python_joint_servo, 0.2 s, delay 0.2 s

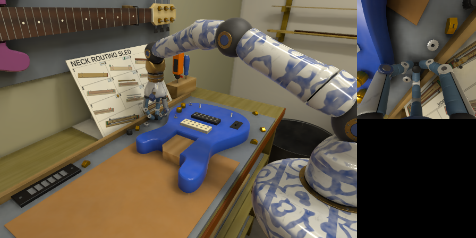R joints 9 63 -2 49 2 68 -11, 681 -111 34, 0 -1 -100, 100 1 0, 15, tips 0 -16 145, 13 7 146, -14 8 146. Torso joints 591. Base. Camera 139 558 459, 49 -75 -45, -83 -56 3
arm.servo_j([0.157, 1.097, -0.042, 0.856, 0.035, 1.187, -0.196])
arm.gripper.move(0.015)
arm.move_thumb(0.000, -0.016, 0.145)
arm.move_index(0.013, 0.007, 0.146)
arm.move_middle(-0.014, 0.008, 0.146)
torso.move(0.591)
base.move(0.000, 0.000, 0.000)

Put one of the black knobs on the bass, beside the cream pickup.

arm.servo_j([0.166, 0.996, -0.025, 0.934, 0.017, 1.207, -0.290])
arm.gripper.move(0.001)
arm.move_thumb(0.000, -0.010, 0.143)
arm.move_index(0.004, 0.002, 0.141)
arm.move_middle(-0.004, 0.002, 0.141)
